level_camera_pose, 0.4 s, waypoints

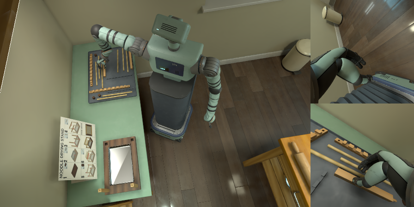R -560 1430 1010, 6 97 -25, -100 6 1, 25, tips 13 21 104, 18 58 106, 3 58 106. L 365 1745 624, -39 92 10, -80 -28 -53, 30, tips 13 -18 104, 17 -61 105, 3 -60 105. Base. Camera 2300, -6 91 41, 100 6 0
R360858502506597475400506501025t500500500i500500500m500500500 L591936406461592510420472447030t500500500i500500500m500500500 B500500500

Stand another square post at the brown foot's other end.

R359861517500600500401500487025m500499499
